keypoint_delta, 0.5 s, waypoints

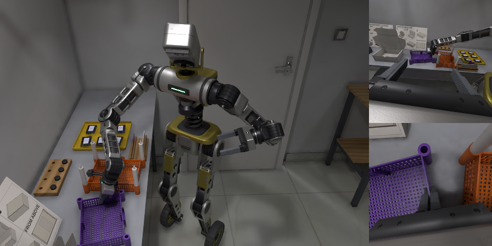R -383 1037 915, -41 91 -11, -26 0 97, 3. L 141 726 919, -96 27 -4, 0 14 99, 110. Base. Camera 1070, 0 56 83, 100 1 0

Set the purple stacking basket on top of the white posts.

R471312517508500491505500480 L500500500 B500500500
